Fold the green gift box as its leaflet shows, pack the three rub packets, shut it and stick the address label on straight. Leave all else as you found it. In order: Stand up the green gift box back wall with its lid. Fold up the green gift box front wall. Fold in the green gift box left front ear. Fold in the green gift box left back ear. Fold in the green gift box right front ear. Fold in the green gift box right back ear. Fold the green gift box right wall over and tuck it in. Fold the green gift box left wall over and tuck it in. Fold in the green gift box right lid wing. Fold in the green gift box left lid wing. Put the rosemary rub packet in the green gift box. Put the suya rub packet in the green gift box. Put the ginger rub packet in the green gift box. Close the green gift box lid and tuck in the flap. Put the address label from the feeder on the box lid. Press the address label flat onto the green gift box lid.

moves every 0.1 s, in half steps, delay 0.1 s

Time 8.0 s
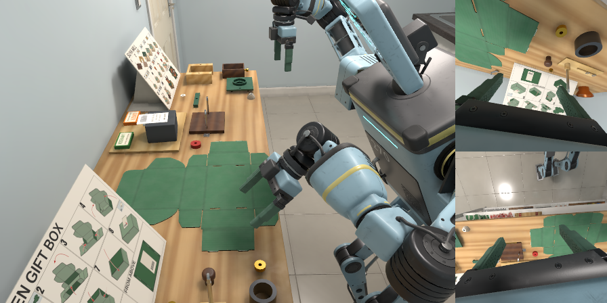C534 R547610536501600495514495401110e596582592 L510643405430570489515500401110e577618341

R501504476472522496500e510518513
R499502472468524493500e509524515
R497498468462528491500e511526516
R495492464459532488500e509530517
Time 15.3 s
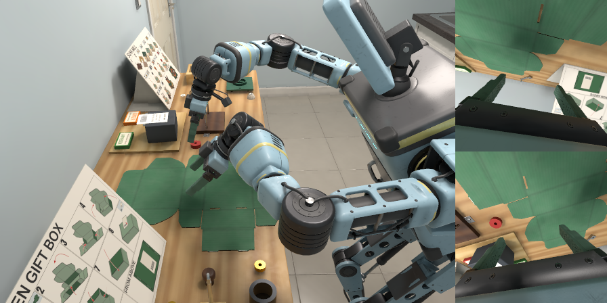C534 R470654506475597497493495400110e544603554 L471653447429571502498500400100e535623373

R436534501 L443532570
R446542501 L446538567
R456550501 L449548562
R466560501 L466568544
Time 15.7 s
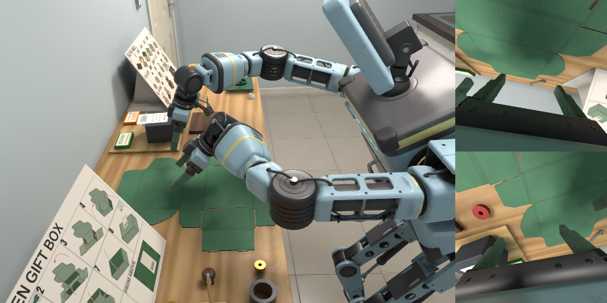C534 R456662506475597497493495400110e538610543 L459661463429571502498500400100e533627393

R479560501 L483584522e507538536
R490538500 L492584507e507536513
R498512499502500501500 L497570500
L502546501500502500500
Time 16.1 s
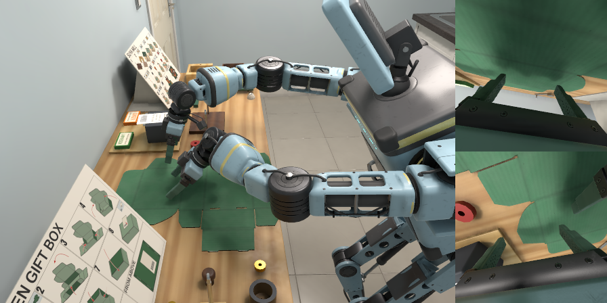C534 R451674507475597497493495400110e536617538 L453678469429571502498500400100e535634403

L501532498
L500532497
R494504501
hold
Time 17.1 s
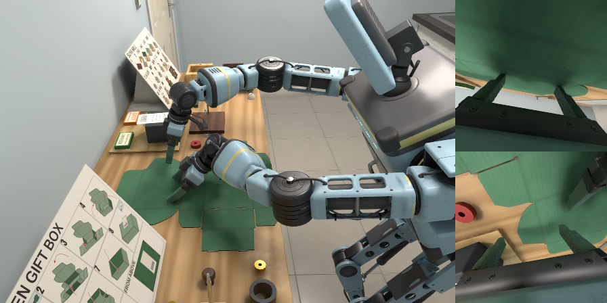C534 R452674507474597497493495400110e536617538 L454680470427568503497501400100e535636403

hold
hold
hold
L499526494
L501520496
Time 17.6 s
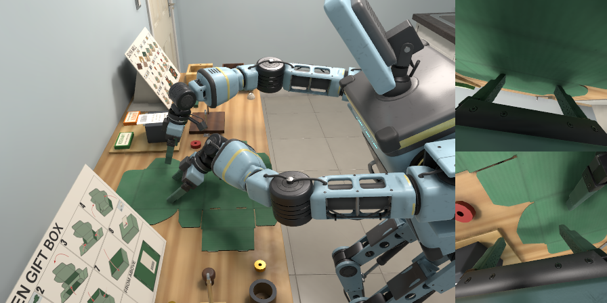C534 R451674506474597497493495400110e536617537 L454680470427568503497501400100e535636403

L506518495498502493500
L518518493498504496500
L530518490498506496500
L539518489498510496500
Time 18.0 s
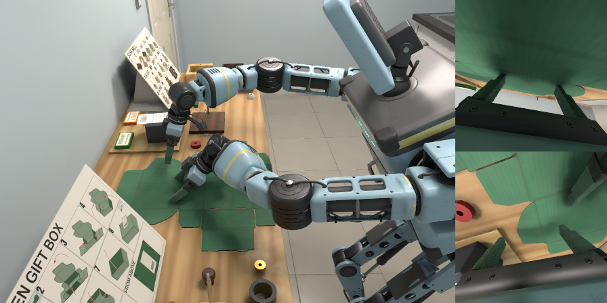C534 R451674507475597497493495400110e536617537 L456680469428569505494501400100e534637400

L541518489498510496500
L542518492498510493500e500500464
L538518494498510493500
L531518493496508495500
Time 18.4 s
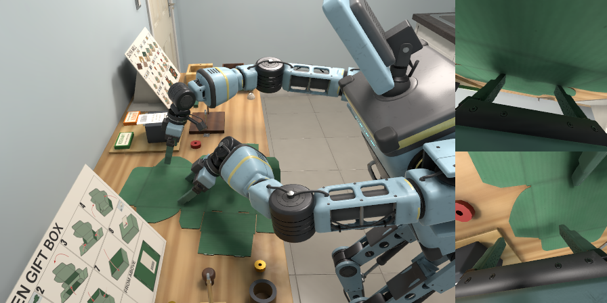C534 R451674507475597497493495400110e536617537 L464680467428569510487501401100e534637392

L521518496
hold
hold
hold
L509518495
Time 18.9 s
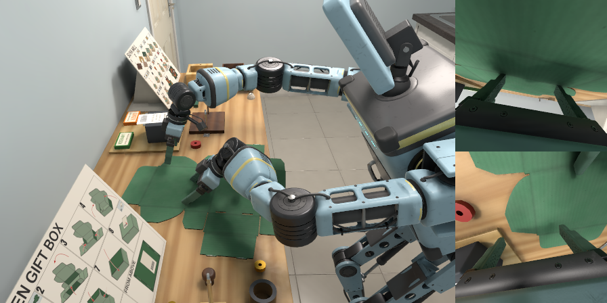C534 R451674507475597497493495400110e536617537 L467680467428569511485501401100e534637389

L515518491
L523518487496500495500
L527518485
L524518486498498493500
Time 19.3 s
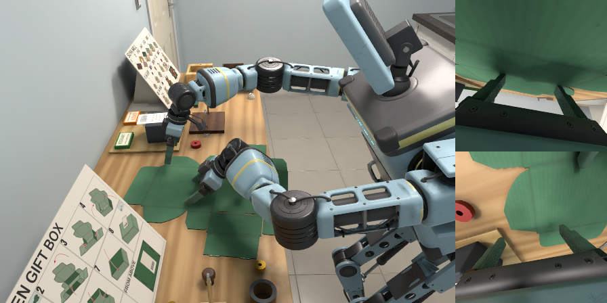C534 R451674507475597497493495400110e536617537 L469680465428568511485501401100e534637387

L519518489
L514518495
hold
hold
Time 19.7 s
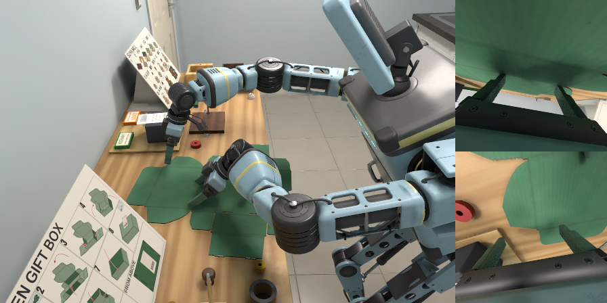C534 R451674507475597497493495400110e536617537 L471680464428569511486501401100e534637384

R530518498500508500500 L507506498
R556536496500512500500e521492562 L506496499
R544538499500508500500 L493494509
R516534499 L480498520500498500500
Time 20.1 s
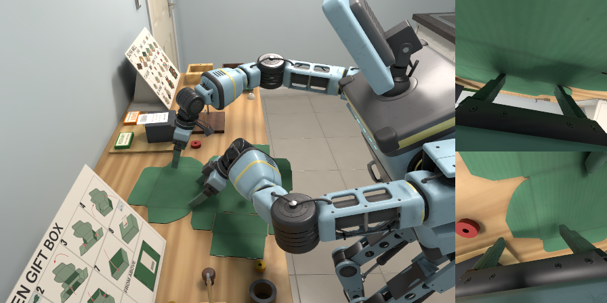C534 R458679506474597499487495401110e538616544 L472680464430570510486500401100e534637384

R500540500498500499500 L482514514
R498540499 L492528504500500500500
R500524497 L498528499
R498526499 Le500504500
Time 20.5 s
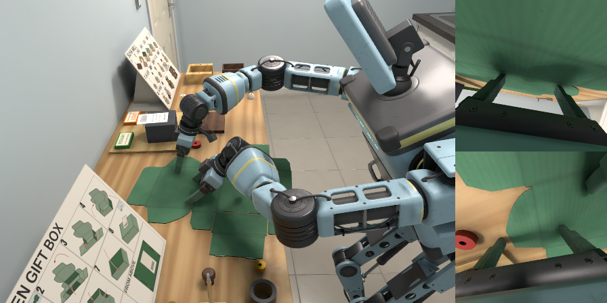C534 R459684506473596499487496401110e538619546 L469680467428569510487501401100e534638388

hold
hold
R499516492 L498534496
R501510483 L498540496
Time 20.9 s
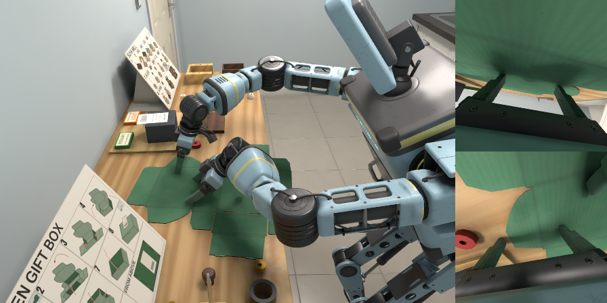C534 R459684506474596501487497401110e538619545 L469680467428568511486501401100e534637388

R499508472
R495508464
R493506469
R495502481
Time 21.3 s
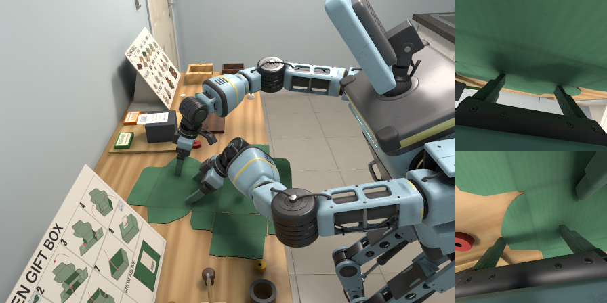C534 R459684503474597501486498401110e537619543 L469680467427567511486501401100e534637388

R495500484
R495498481496500499500
R495492481
R496488482
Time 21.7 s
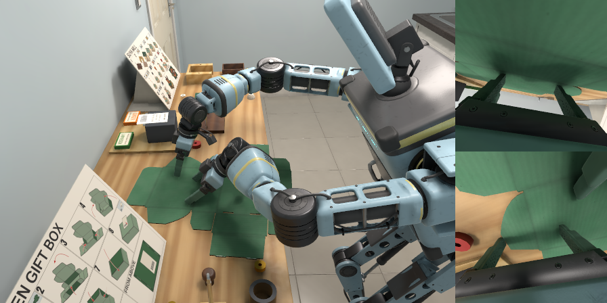C534 R459684503475597501486497401110e537619542 L469680467427567511486501401100e534637388

hold
R496496482
hold
hold
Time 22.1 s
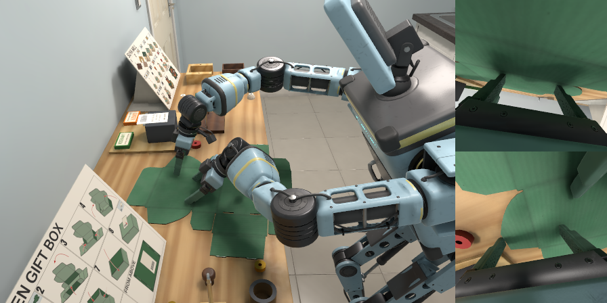C534 R459682502475597501486497401110e537618542 L469680467427567511486501401100e534637388

hold
R496492482
R498486480
R496482479
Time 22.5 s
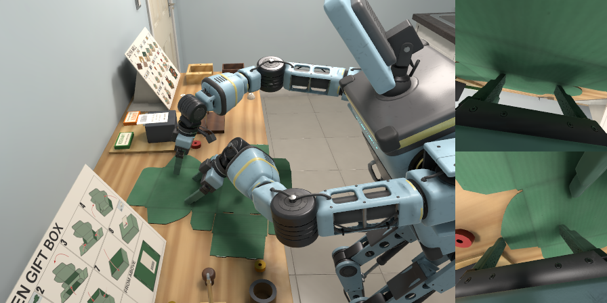C534 R459681502475597501486497401110e537618542 L469680467427567511486501401100e534637388

R497484478
R496486476e499488492
R496490479e501486493
R500502497e504498511
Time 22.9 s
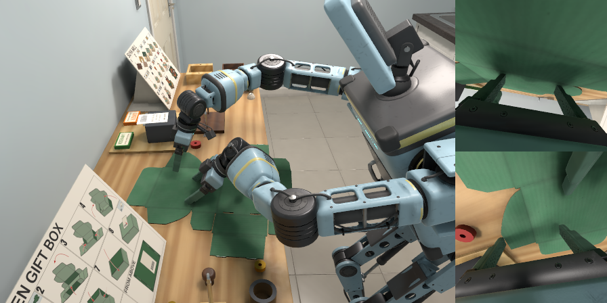C534 R459678501475597501486497401110e537616541 L469680467427567511486501401100e534637388

R501516518e508510526
R502528524e506514525
R497528520e505512516
R497528510e501510506
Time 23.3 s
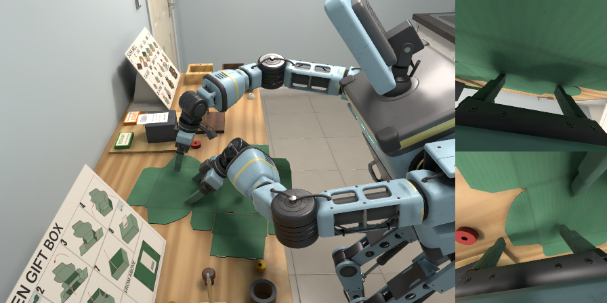C534 R460681504475597499486496401110e538617544 L469680467427567511486501401100e534637388

R494522501
R494514485
R494504475498500499500
R493492479489500501500
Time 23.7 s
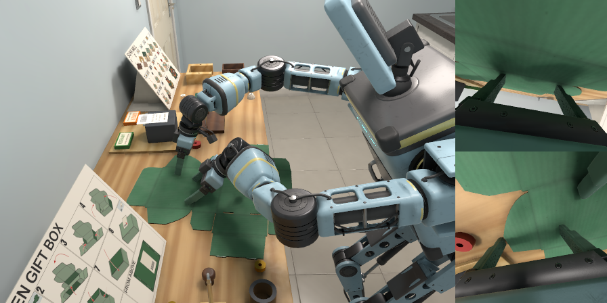C534 R459684503475597499486495401110e537618544 L469680467427567511486501401100e534637388

R495482491480500502500
R495472491475498503500
R496470492472498504500
R496468492469500504500
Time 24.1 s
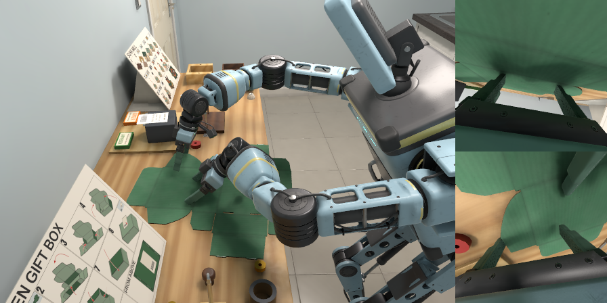C534 R459679502473595486486481403110e539619547 L469680467427567511486501401100e534637388

R495470491468500503500
R494470488466500504500
R496472489466500504500
R501488508465498503500e521520542
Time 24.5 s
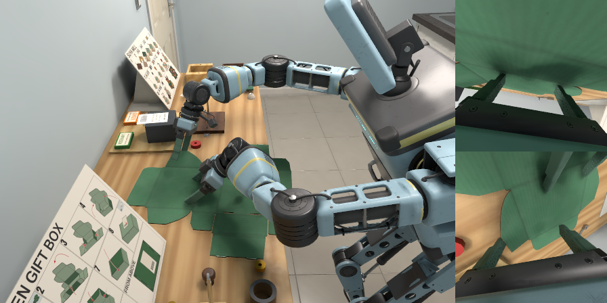C534 R459672501470588464487458410110e542621555 L469680467427567511486501401100e534637388

R507504531463498502500 L499538494
R508512539462498503500 L501518496
R505510532464498505500 L508498496
R504506518476500502500 L539492489e500488480
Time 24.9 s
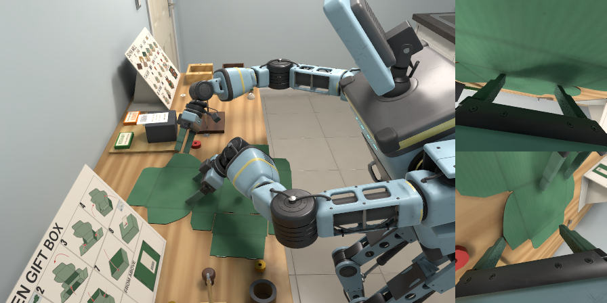C534 R461672506468574441489435425110e548628565 L469680467428569510487501401100e534637388

R502500507489500501500 L573492484e503492467
R503498500493500502500 L593496481e504500465
R503502500494500501500 L595500482e503504470
R502502501493500499500 L593500484e504506475
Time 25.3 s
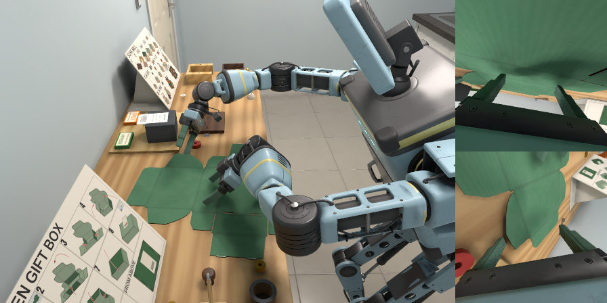C534 R461672508467567434490428432110e551632569 L485678464429570510486501401100e535636382

R502500501493500499500 L592500483e505506481
R503500500494500501500 L595498482e504508485
R503502500494500501500 L595498482e502508494
R502502501494500501500 L595500482e501510498
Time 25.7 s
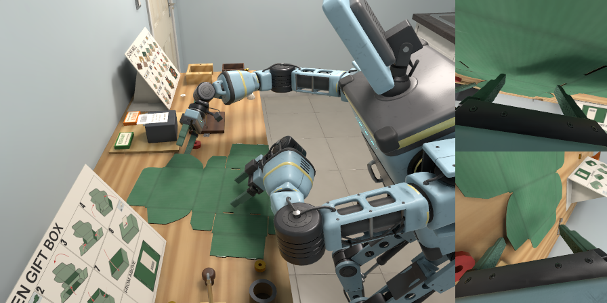C534 R462671508467564430490424435110e552633570 L506678460429570510486501401100e535638378

R502500501493502502500 L588502485e502512504
R502500501492500501500 L556514490
R500502500 L520526498
R500512497497500500500 L503532500
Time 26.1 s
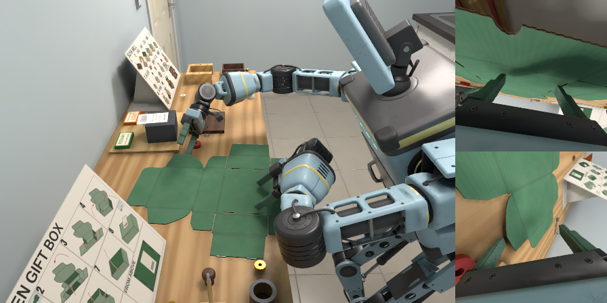C534 R462671508466560427491421440110e553635571 L520680457429570510487501401100e536640378

R499516494 L500532497
R498518496 L500534497
R498518496
hold
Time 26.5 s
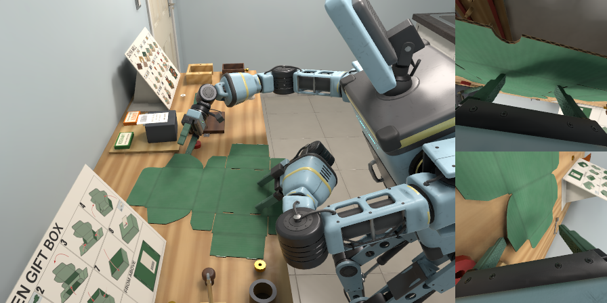C534 R462671508465559427492420440109e554636571 L521680458427568511487501401100e536642378

hold
R502506481486496495500
R506494466476492494500
R506492454476490494500
R501492456481492495500
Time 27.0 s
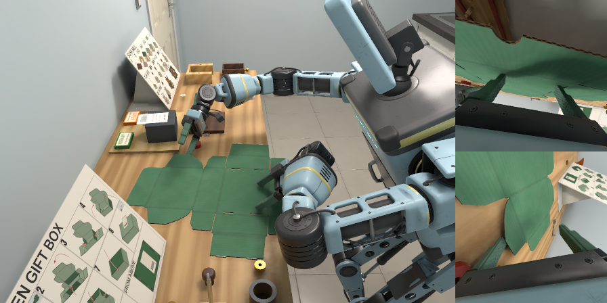C534 R463671505468554422492416446110e553638570 L521680458427567511487501401100e536642378

R500490457487494497500
R499492462492498501500
R498492463492500501500
R499488466490500500500
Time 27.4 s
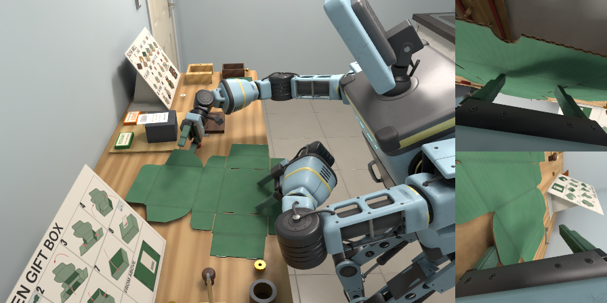C534 R464669496472546416492411454110e551641566 L520680458427567511487501401100e536642378

R500468480482498501500e502502501
R505444496476496502500
R509428505477496500500
R510424503482498501500
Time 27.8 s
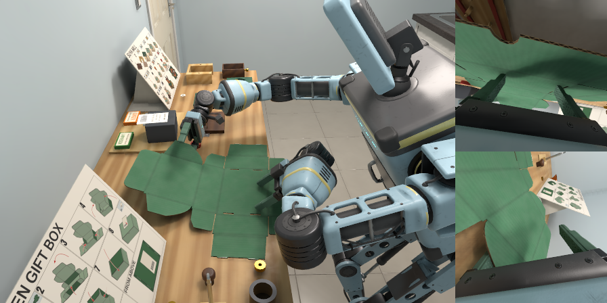C534 R465662492473536410493407465110e551642566 L520680458427567511487501401100e536642378

R507450501
R500482500497498500500
hold
hold
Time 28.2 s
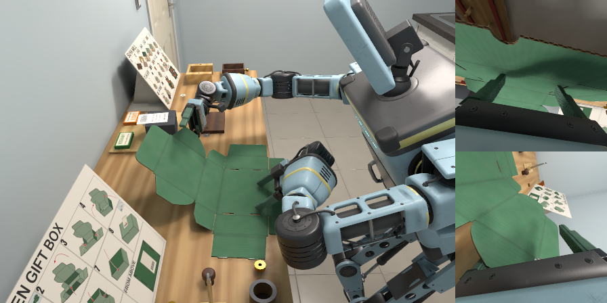C534 R467651493474528408495404472110e552641568 L521680458427567511487501401100e536642378

R511492496487496500500
R526482495476492502500
R545480504469490501500e530552513
R557480514467490500500e542566517
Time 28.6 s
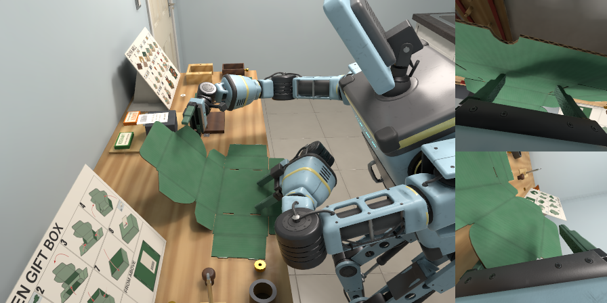C534 R469649493477520405497402480110e554644569 L520680458427567511487501401100e536642378

R567486521467488500500e547570514
R572488521472486501500e549566512
R575494510483486499500e550554514
R577502499496490499500e549538518
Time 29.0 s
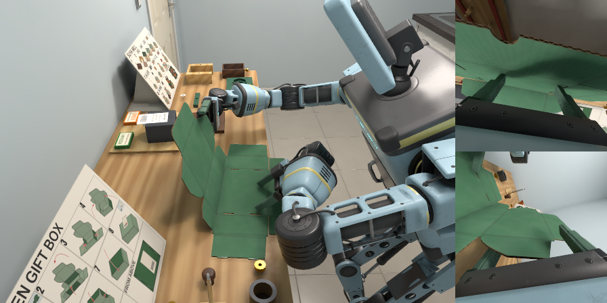C534 R484644496485497401499400503110e564658572 L520680458427567511487501401100e536642378

R571510487511494499500e544508529
R558520477525498497500
R542530472532498495500
R528538471535498494500
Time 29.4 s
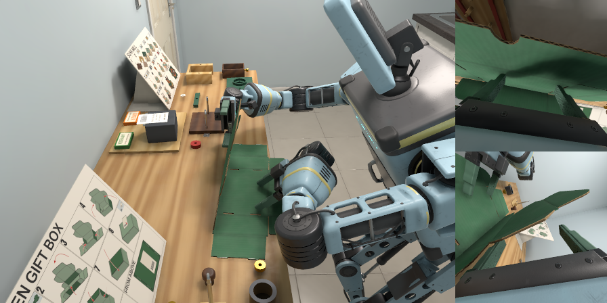C534 R500646494489505401498400496110e573660579 L520680458427567511487501401100e536642378

R516544472535498494500
R510546475535498494500
R504550475534500496500
R498550476530500498500
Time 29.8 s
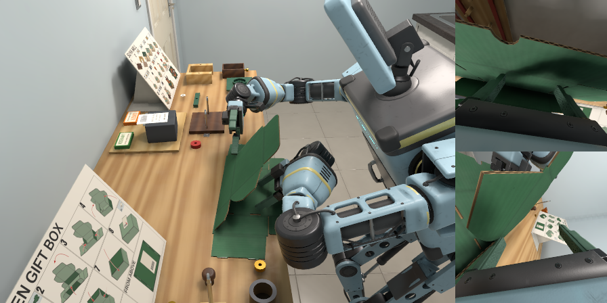C534 R505654489491531405495405469109e572653581 L521680458427567511487501401100e536642378

R493538482518500499500
hold
L495534496
R485518493
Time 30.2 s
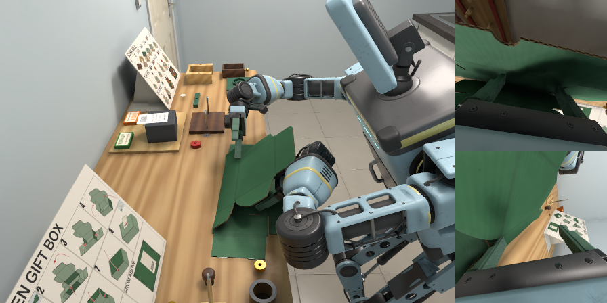C534 R507658486493546411492411455108e569650581 L521680458427567511487501401100e536642378

hold
hold
hold
hold
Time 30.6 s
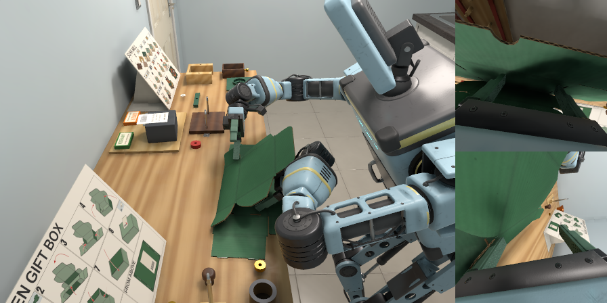C534 R506659486492546411493411455109e569650580 L521680458427567511487501401100e536642378

hold
R490506497497500500486
R466484504503500500500
R442462513511500499465
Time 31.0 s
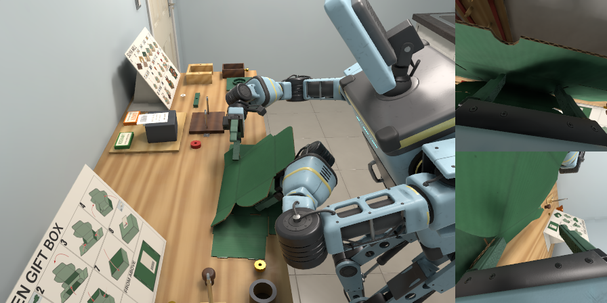C534 R505659486492545411493411455109e569651580 L521680458427567511487501401100e536642378

R432462526517500498500
R438482541520500498460
R454498563524500498460
R469506580527500498460e492458507
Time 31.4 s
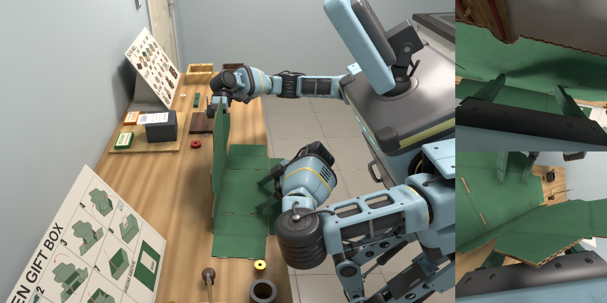C534 R492653493493557418492418443082e559644575 L521680458427567511487501401100e536642378

R482510592527500498469e505462516
R492512592527500498500 L500530497
R505510569524502498500 L498512496
R515508542520502500500 L501490496496502492485e496482495
